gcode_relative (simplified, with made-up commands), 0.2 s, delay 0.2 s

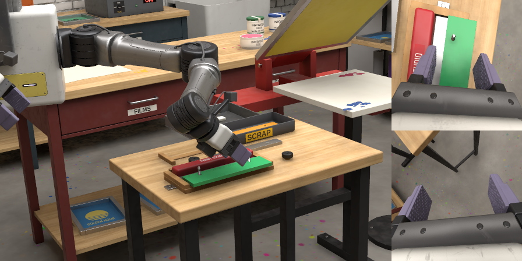R 492 57 198, 6 63 -77, 98 -19 -9, 94. L 548 554 61, -24 65 -72, 94 34 0, 61. Camera 1976 241 608, -94 15 -32, 17 98 -6

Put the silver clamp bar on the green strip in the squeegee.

T2 G91 G1 X-41.0 Y19.3 Z4.7 A0.0 B0.0 C0.0 S36.2
